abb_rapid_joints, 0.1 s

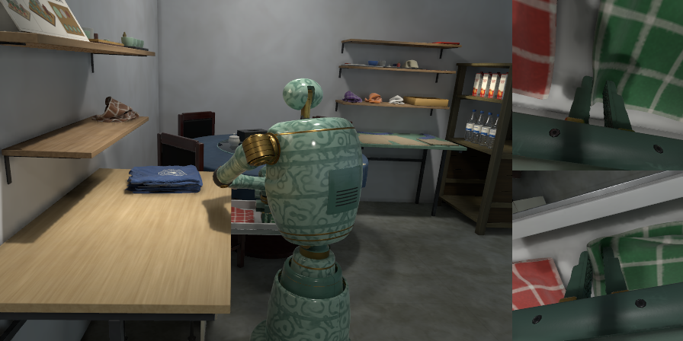R joints 62 25 -68 72 82 -95 -74, 554 -167 633, 1 2 -100, -57 -82 -2, 15. L joints 71 2 -101 85 84 -92 84, 390 -53 633, 1 0 -100, -55 -83 0, 15. Torso joints 219. Base. Camera -1012 1104 1397, 77 -59 -26, -60 -80 5
T_ROB_R: MoveAbsJ [61.7,24.5,-68.5,72.2,82.3,-94.5,-73.6], vmax, fine, tool0;
T_ROB_R: g_MoveTo 15.2;
T_ROB_L: MoveAbsJ [70.9,2.0,-101.2,84.9,84.5,-91.6,83.8], vmax, fine, tool0;
T_ROB_L: g_MoveTo 15.5;
Set_torso [219.5];
Set_base [0.0,0.0,0.0];

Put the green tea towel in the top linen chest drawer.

T_ROB_R: MoveAbsJ [61.6,25.1,-68.4,72.8,82.5,-94.7,-73.4], vmax, fine, tool0;
T_ROB_R: g_MoveTo 8.2;
T_ROB_L: MoveAbsJ [70.6,1.6,-101.4,84.7,84.2,-91.6,84.0], vmax, fine, tool0;
T_ROB_L: g_MoveTo 8.5;
Set_base [0.1,0.1,0.0];
